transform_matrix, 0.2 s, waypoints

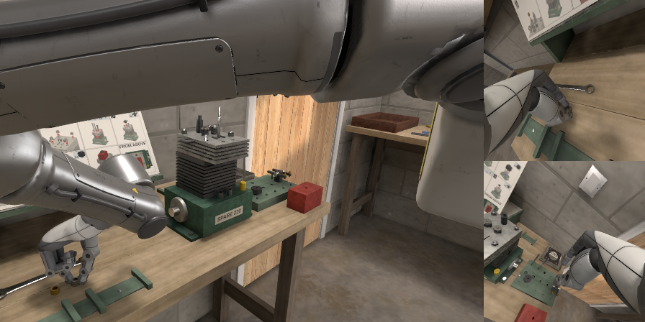R 592 -247 353, 0 0 -100, 100 -1 0, 12, tips 15 30 134, 16 70 136, 7 47 79, -11 44 71. L 606 340 17, 0 0 -100, -71 -71 0, 1, tips 16 -37 134, 18 -61 136, 7 -47 73, -11 -44 65. Base. Camera 42 512 422, 64 -71 -29, -73 -68 6
right matrix: 0.008 1.000 0.003 0.592 1.000 -0.008 0.001 -0.247 0.001 0.003 -1.000 0.353; gripper: 0.012; thumb: 0.015 0.030 0.134; index: 0.016 0.070 0.136; middle: 0.007 0.047 0.079; ring: -0.011 0.044 0.071
left matrix: 0.705 -0.709 0.001 0.606 -0.709 -0.705 0.000 0.340 0.001 0.000 -1.000 0.017; gripper: 0.001; thumb: 0.016 -0.037 0.134; index: 0.018 -0.061 0.136; middle: 0.007 -0.047 0.073; ring: -0.011 -0.044 0.065
base: 0.000 0.000 0.000

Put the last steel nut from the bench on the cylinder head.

right thumb: 0.015 0.030 0.135; middle: 0.007 0.047 0.080; ring: -0.011 0.043 0.071
left matrix: 0.704 -0.710 -0.002 0.606 -0.710 -0.704 -0.002 0.339 0.000 0.003 -1.000 0.024; gripper: 0.000; thumb: 0.017 -0.049 0.130; index: 0.019 -0.050 0.131; middle: 0.007 -0.047 0.071; ring: -0.011 -0.045 0.062
